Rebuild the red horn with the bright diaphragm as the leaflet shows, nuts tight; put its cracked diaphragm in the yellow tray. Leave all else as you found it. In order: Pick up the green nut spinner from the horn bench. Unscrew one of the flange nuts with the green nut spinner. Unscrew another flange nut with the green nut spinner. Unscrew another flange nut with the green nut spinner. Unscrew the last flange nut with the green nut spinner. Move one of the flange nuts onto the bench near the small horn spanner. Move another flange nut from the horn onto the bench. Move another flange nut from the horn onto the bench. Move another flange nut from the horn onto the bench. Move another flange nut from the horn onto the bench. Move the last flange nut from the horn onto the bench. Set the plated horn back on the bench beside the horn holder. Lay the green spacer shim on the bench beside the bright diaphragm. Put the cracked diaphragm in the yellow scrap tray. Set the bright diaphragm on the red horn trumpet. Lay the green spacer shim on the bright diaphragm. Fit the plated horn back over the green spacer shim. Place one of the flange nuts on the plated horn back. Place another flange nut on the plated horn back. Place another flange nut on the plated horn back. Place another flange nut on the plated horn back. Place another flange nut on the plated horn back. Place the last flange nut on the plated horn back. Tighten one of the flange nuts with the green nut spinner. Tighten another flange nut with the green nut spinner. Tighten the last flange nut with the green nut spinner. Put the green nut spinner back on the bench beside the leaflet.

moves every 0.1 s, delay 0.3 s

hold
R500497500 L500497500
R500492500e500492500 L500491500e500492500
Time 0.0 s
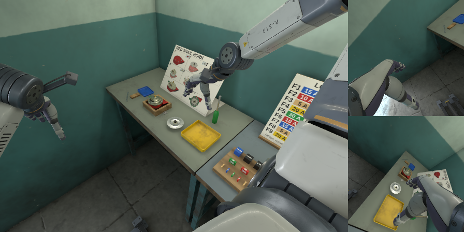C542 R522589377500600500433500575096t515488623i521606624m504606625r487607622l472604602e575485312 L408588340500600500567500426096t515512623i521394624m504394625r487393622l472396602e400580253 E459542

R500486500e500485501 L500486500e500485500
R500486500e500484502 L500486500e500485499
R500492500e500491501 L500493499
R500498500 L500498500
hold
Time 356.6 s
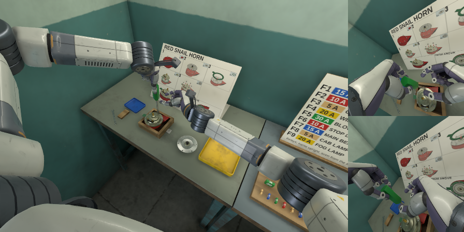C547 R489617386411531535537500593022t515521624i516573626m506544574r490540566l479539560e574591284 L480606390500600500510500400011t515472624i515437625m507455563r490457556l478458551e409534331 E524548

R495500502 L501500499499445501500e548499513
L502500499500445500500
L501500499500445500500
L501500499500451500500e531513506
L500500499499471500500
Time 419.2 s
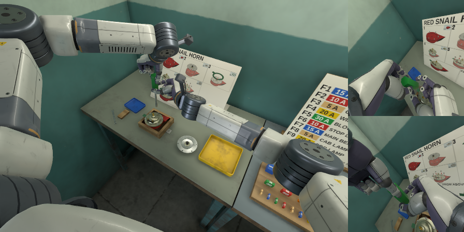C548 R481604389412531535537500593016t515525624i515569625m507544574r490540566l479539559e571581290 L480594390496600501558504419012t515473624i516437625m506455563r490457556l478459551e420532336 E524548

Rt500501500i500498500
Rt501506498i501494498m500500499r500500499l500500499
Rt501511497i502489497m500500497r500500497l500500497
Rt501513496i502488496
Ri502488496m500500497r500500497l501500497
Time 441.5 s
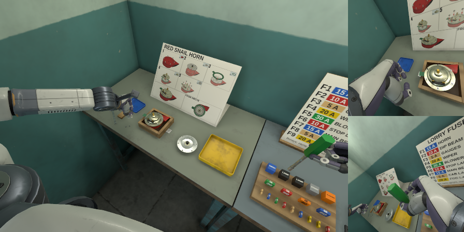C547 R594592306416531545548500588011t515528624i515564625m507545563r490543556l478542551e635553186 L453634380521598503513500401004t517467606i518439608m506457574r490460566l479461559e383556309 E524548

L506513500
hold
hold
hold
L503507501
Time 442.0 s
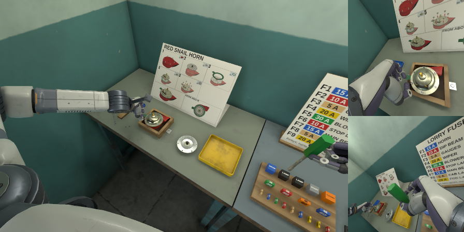C548 R594593306416531545548500588011t515528624i515564625m507545563r490543556l478542551e634553186 L463640380521598502508500400004t517467606i518439608m506457574r490460566l479461559e389560316 E524548

L506513501
L505514501
L502511501
L500508500
L500505500
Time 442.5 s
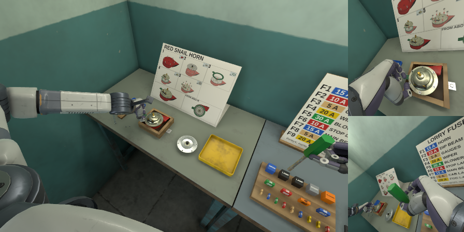C547 R594593306416531545548500588011t515528624i515564625m507545563r490543556l478542551e635553186 L465643381521598502508500400004t517467606i518439608m506457574r490460566l479461559e391561317 E524548

L500502500
L500501500
hold
hold
Lt500495500i500505500
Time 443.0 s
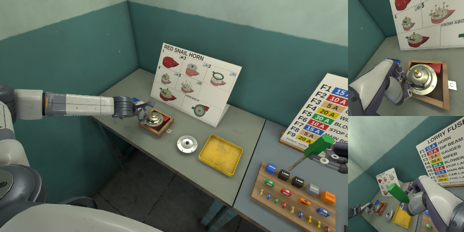C548 R594593306416531545548500588011t515528624i515564625m507545563r490543556l478542551e635553186 L465647381521598502508500400004t517467606i518439608m506457574r490460566l479461559e392563318 E524548

hold
Li501505500
Lt500503500i501505500
Li501505499
Lt500502500i500501499
Lt500497499i500502498m500500498r500500498l500500499
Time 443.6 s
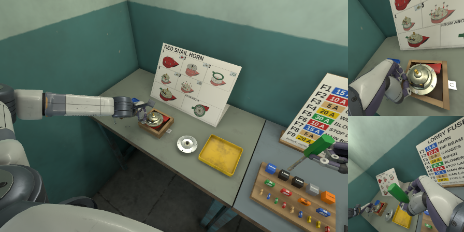C548 R594593306416531545548500588011t515528624i515564625m507545563r490543556l478542551e635553186 L465647381521598502508500400000t517463606i519444608m507457574r490460566l479461559e392563318 E524548

Lt501496499m500500497r500500497l500500497
Li500502499m500500497
Lm500500497r500500497l500500497
Li500503499m500500497r500500497
Lm500500497l500499498
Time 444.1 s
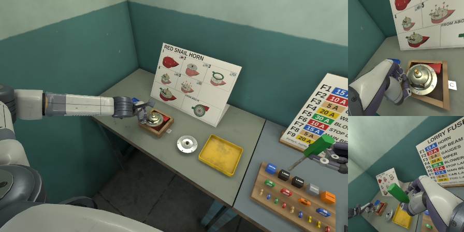C548 R594593306416531545548500588011t515528624i515564625m507545563r490543556l478542551e635553186 L465647381521598502508500400000t517464606i519447607m507457572r490460564l479461557e392563318 E524548

Lm500500497r500499498
hold
hold
L500499500
L500498500
L501496500
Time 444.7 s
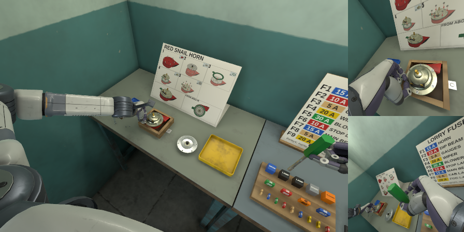C548 R594593306416531545548500588011t515528624i515564625m507545563r490543556l478542551e635553186 L465646381521598502508500400000t518464606i519447608m507457567r490459560l478460554e392563318 E524548

L500494500
L500493500
L498491500
L495485500500499500500
L490479499500498500500
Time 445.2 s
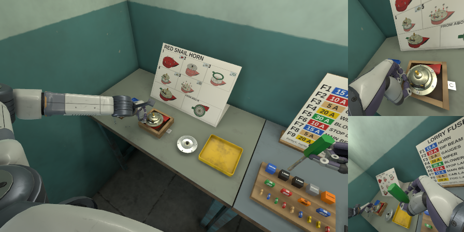C548 R594593306416531545548500588011t515528624i515564625m507545563r490543556l478542551e635553186 L465645381521598502508500400000t518464606i519447608m507457566r490459560l478460554e391562318 E524548

L481479499500497500500
L474485499500496500500
L471503499499496500500
L475521499499496500500
L481535499500496500500
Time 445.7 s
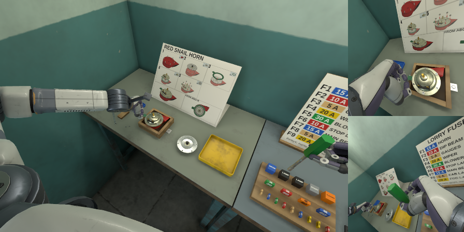C548 R594593306416531545548500588011t515528624i515564625m507545563r490543556l478542551e634553186 L461637381521598503510500401000t518464606i519447608m507457566r490459560l478460554e387559314 E524548

L487540499500496500500
L492538499500496500500
L494531500e508508508
L496522500501498500500
L498513500
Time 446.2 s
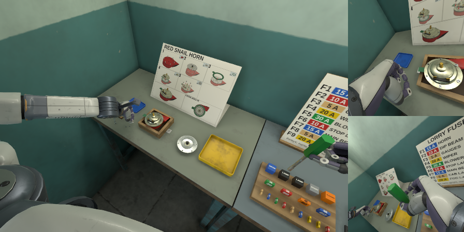C548 R594593306416531545548500588011t515528624i515564625m507545563r490543556l478542551e635553186 L450648380521598503518500402000t518464606i519447608m507457566r490459560l478460554e385560311 E524548

L500508499
L500504500
Lt500497499i501504498m500499500r500499499l500500499
L500501500
hold
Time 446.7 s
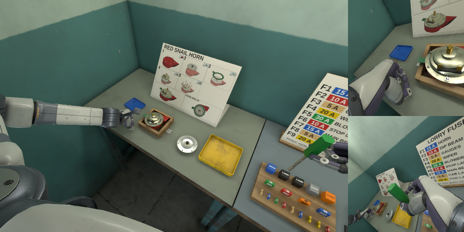C548 R594593306416531545548500588011t515528624i515564625m507545563r490543556l478542551e635553186 L448658380520598505521500402000t518464606i519447608m507457566r490459560l478460554e388563314 E524548

hold
hold
Lt500498499i500501499
Lt500501500i500499500
Lt500502500i500497500
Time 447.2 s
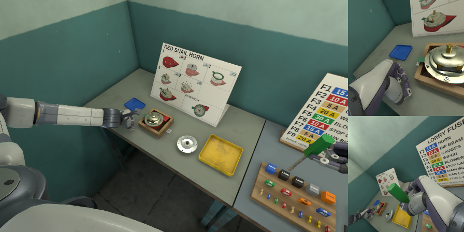C548 R594593306416531545548500588011t515528624i515564625m507545563r490543556l478542551e635553186 L448659380520598505521500402000t517465607i519448607m507456566r490458559l478460553e388564314 E524548

Lt500505500i500495500
Lt500503500i499492500m500501503r500500502l500500502
Lt500501500m500501505r500501504l501502503
Lm500500506r500501504l501502503
Lr500502503l501501503
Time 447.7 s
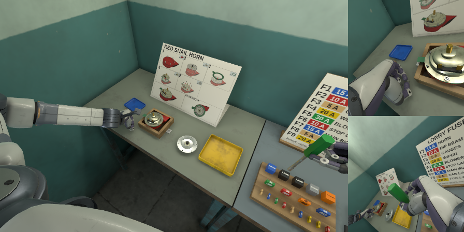C548 R594593306416531545548500588011t515528624i515564625m507545563r490543556l478542551e635553186 L448659380520598505521500402001t517467607i519445607m507456566r490458559l478460553e388564314 E524548

Lm499500503r500501503
hold
Ll500500501
Ll500500501
L500499500
L500497500
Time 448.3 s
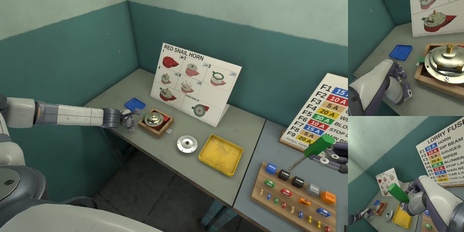C548 R594593306416531545548500588011t515528624i515564625m507545563r490543556l478542551e635553186 L448659380520598505521500402005t517468607i518439607m506457574r490460565l479461558e388564314 E524548

L500492500500503500500l500500501
L502487500500507501500
L504482499500516503500
L506477499500527506500
L507475499500533507500
L508477498501534506500e494483496
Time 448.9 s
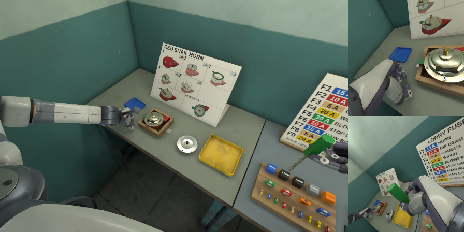C548 R594593306416531545548500588011t515528624i515564625m507545563r490543556l478542551e635553186 L448655380520598503514501401005t517468607i518439607m506457574r490460565l479461560e387562313 E524548

L507479498502533505500
L506479498503532505500
L506480498503531505500
L507481497503531505500
L510482496504533505500
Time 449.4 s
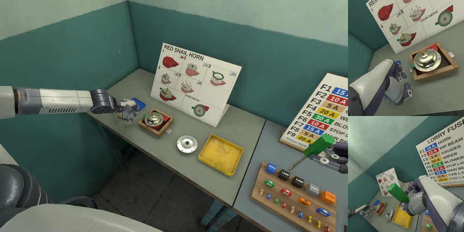C548 R594593306416531545548500588011t515528624i515564625m507545563r490543556l478542551e635553186 L452643379509600497459501409005t517468607i518439607m506457574r490460565l479461560e384555310 E524548

L513483495505536505500
L517486494505538504500
L524491491506541503500
L528497488508544502500
L528504488509545501500
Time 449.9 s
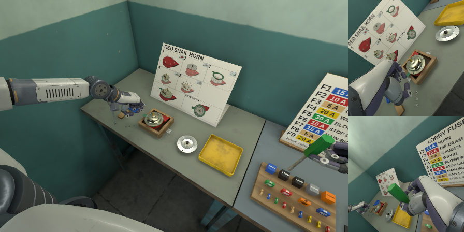C548 R594593306416531545548500588011t515528624i515564625m507545563r490543556l478542551e635553186 L456633378499600503415501447005t517468607i518439607m506457574r490460565l479461560e384552310 E524548

L523511491508543500500e520508520
L516517494507539499500e521508520
L510518496506531499500e518509516
L505515498504519499500e511510508
L502509499502510499500e506506504
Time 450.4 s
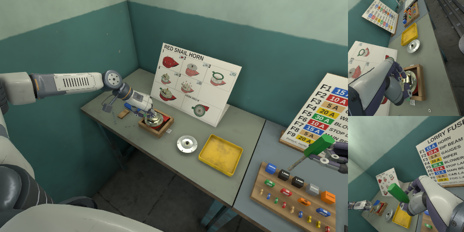C547 R594593306416531545548500588011t515528624i515564625m507545563r490543556l478542551e635553186 L469635373504599516402501520005t517468607i518439607m506457574r490460565l479461560e391555319 E524548

hold
hold
hold
hold
L500507499
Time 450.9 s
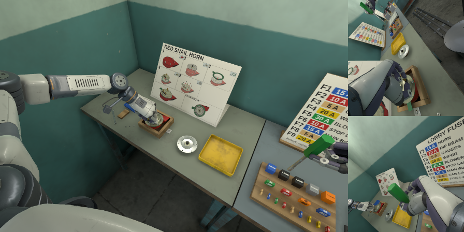C548 R594593306416531545548500588011t515528624i515564625m507545563r490543556l478542551e635553186 L471640372510598519410501544005t517468607i518439607m506457574r490460565l479461560e396559323 E524548

L500513498
L501514499
L500510500
L500508500
L500505500
L500503500
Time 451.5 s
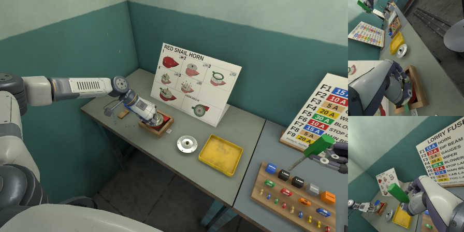C548 R594593306416531545548500588011t515528624i515564625m507545563r490543556l478542551e635553186 L471644372509598519410500544005t517468607i518439607m506457574r490460565l479461560e397560324 E524548

hold
hold
Lm501500501
hold
hold
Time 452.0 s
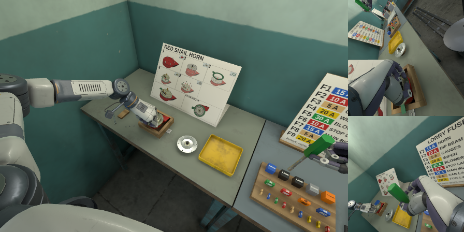C547 R594593306416531545548500588011t515528624i515564625m507545563r490543556l478542551e635553186 L471646372510598519410500543005t517468607i518439607m506457574r490460565l479461560e398561324 E524548

Lt500495500i500504501
hold
Li500505500m499500500
Lt500502500i500505500
Li500505500
Lt500502499i500503499
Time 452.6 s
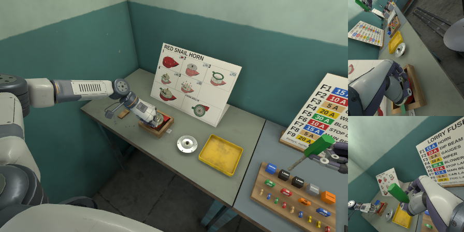C547 R594593306416531545548500588011t515528624i515564625m507545563r490543556l478542551e635553186 L471646372510598519410500543000t517464607i518442608m507457574r490460565l479461560e398561324 E524548

Lt501497498i501503498m500499499l500499499
Lt501495498i501503498m500500497r500500497l501500498
Lm500500497l501500497
Lt500498499i500502499m500500497r500500497l501500497
Lm500500497r499499498
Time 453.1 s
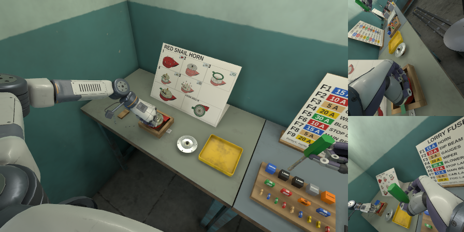C548 R594593306416531545548500588011t515528624i515564625m507545563r490543556l478542551e635553186 L471646372510598519410500543000t518465606i519447607m506457573r490460565l479461559e398561324 E524548

Lr499499498
Lm500499498l500499499
hold
L500499500
L500498500
L500496500
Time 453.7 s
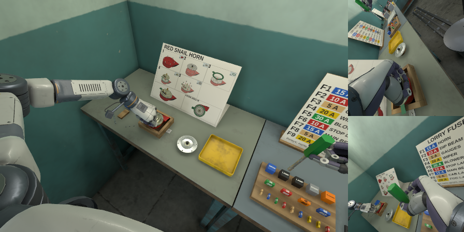C548 R594593306416531545548500588011t515528624i515564625m507545563r490543556l478542551e635553186 L471646372509598519410500543000t518465606i519447608m506456568r490459561l479460555e398561324 E524548

L500494500
L500493500500499500500
L499493500500498500500
L498489500500491500500
L495483500500482500500
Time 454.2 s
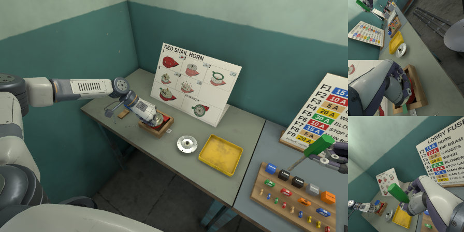C548 R594593306416531545548500588011t515528624i515564625m507545563r490543556l478542551e635553186 L471645372509598519410500543000t518465606i519447608m506456568r490459561l479460555e397561324 E524548

L491480499500473500500
L485480498500466501500
L481484498500463500500
L477490499500464500500
L474496499500466500500
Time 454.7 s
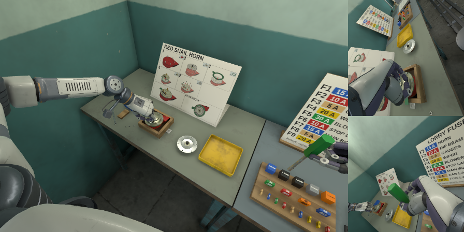C548 R594593306416531545548500588011t515528624i515564625m507545563r490543556l478542551e635553186 L468637372503598520401500515000t518465606i519447608m506456568r490459561l479460555e391557319 E524548

L474500500500466500500
L474502500500467499500
L476506500500467500500
L480511500500466500500
L484516501500465500500
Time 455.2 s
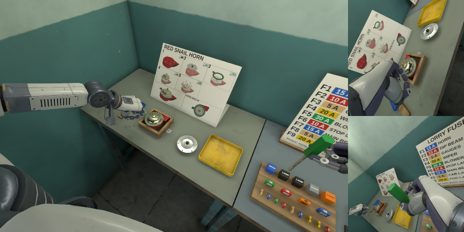C548 R594593306416531545548500588011t515528624i515564625m507545563r490543556l478542551e635553186 L456634371490598518411500455000t518465606i519447608m506456568r490459561l479460555e381552307 E524548

L487521502501463500500
L488526502501459500500
L489529502501457500500t500497499
L488530502500457500500i500503499l500500499
L490527501500463500500m500500499r500499499
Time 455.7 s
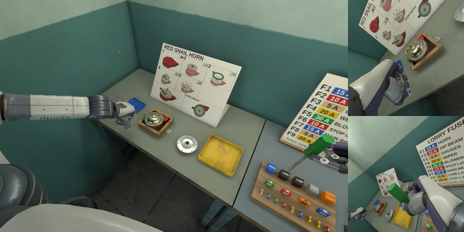C547 R594593306416531545548500588011t515528624i515564625m507545563r490543556l478542551e635553186 L446642371482598509454500411000t518465606i519447608m506456568r490459561l479460555e380554305 E524548

L492523501500471501500t501496499i501503498
L495518500500482501500r500499499
L498513500500491500500t500497499
L499509500500497500500i500502499
L500505500m500500501r500501500
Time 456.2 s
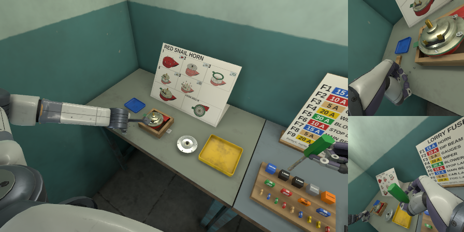C548 R594593306416531545548500588011t515528624i515564625m507545563r490543556l478542551e635553186 L441655371480598497516500401000t517465607i519447608m506456567r490458560l478460554e390563316 E524548

L500503500
L500501500
hold
hold
Lt500498499
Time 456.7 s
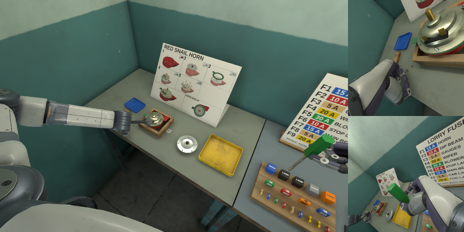C548 R594593306416531545548500588011t515528624i515564625m507545563r490543556l478542551e635553186 L441659371480598496520500402000t517465607i519447608m506456568r490459560l478460554e392565318 E524548

Lt500499500i500501500
Lt500502500i500498500
Lt500504501i499496500
Lt500505500i499492500m500500501r500500501l500500501
Lt500501500m500501503r500500502l500500502
Lm500501503r500501503
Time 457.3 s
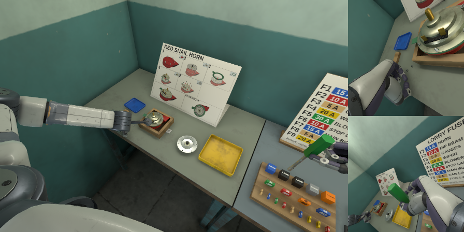C548 R594593306416531545548500588011t515528624i515564625m507545563r490543556l478542551e635553186 L441659371480598496520500402000t517465607i519446608m506456568r490459560l478460554e392565318 E524548

Lm500501503r500501503l500500502
Lm500500502r500501503
Lm500500502r500500502l500500502
Lm500500502r500500502
hold
Lr500500501l501500501
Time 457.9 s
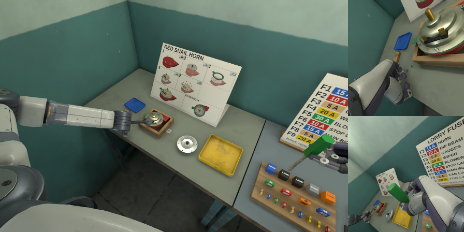C548 R594593306416531545548500588011t515528624i515564625m507545563r490543556l478542551e635553186 L441659371480598496520500402004t517467607i518439608m506457572r490460564l478460557e392565318 E524548

L500498500m500499501
L500494500
L502487500500503500500l500501501
L505481500500508500500
L509472500500514500500
L512466499500520500500
L515461499500525500500
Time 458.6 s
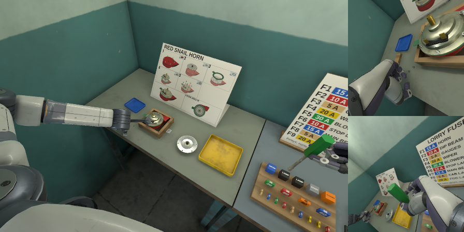C548 R594593306416531545548500588011t515528624i515564625m507545563r490543556l478542551e635553186 L441655371480598496518500402005t517467607i518439608m506456574r490460566l479461559e391564317 E524548

L518462500500527500500
L524467500500528500500
L533475501500528500500
L543485502500528500500
L549495502499528500500e517500520
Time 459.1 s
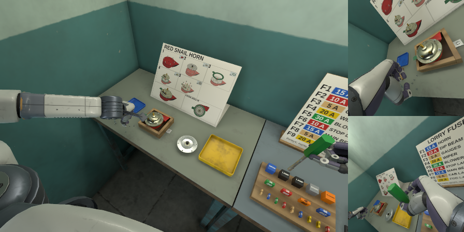C547 R594593306416531545548500588011t515528624i515564625m507545563r490543556l478542551e635553186 L449637371480598505478500402005t517467607i518439608m506456574r490460566l478461560e384557311 E524548

L550503502499528500500e520500523
L546509502500527500500
L534516501500523499500
L522519501500519499500
L511517500500512499500
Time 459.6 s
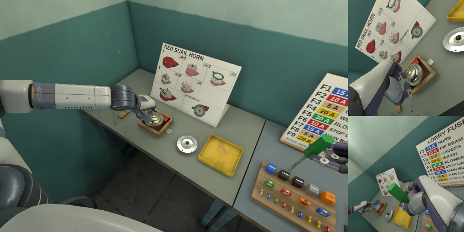C548 R594593306416531545548500588011t515528624i515564625m507545563r490543556l478542551e634553186 L472633372484598514433499425005t517467607i518439608m506456574r490460566l478461560e389556317 E524548

L504511500500506500500
L500505500500502500500
L500501500
hold
hold
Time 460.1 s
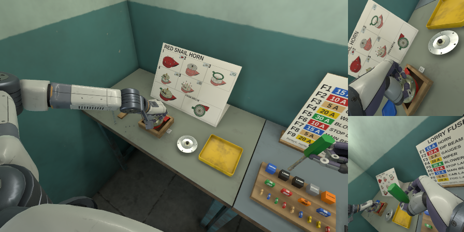C548 R594593306416531545548500588011t515528624i515564625m507545563r490543556l478542551e635553186 L480640373488598517417500444005t517467607i518439608m506456574r490460566l478461560e396559322 E524548

L501506500
L502512499
L502514499
L500511500
L499508501
L500506500
